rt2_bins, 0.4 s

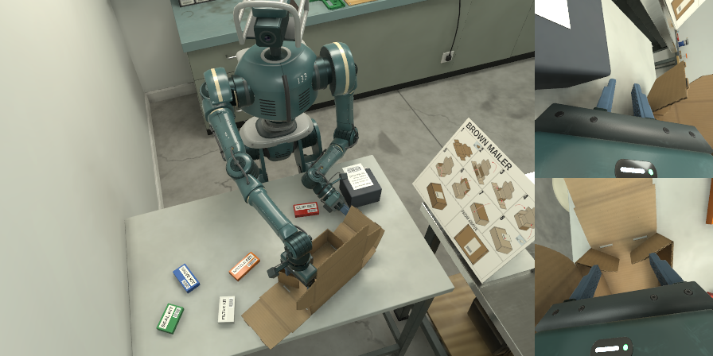R 640 -118 87, 1 -1 -100, -90 -44 -1, 85. L 440 149 35, 73 52 -45, 65 -32 69, 29. Base. Camera 1217 -277 1284, -64 11 -76, 25 96 -8

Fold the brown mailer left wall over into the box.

0 128 128 128 128 128 128 56 146 121 132 81 96 152 130 128 128 128
